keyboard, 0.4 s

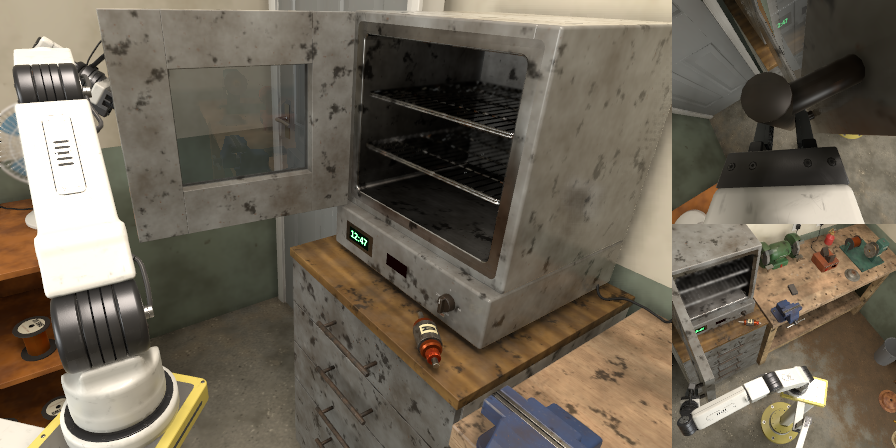R -390 231 939, 82 57 9, 11 0 -99, 22. Camera 610, 1 45 89, 100 -3 0

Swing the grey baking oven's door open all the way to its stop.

> z16
